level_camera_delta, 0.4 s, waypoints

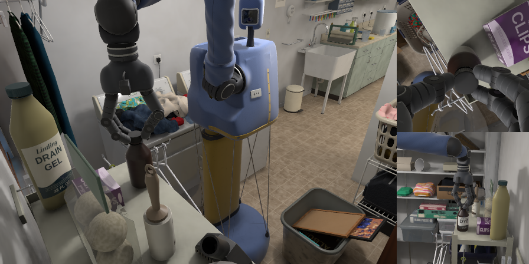R -160 326 555, -1 100 -1, -99 -1 -12, 21, tips 0 -21 175, 15 22 177, -15 23 177. Camera 477, -2 51 86, 100 3 0

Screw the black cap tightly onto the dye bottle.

R498510498499594499485t500527487i500480493m500480493
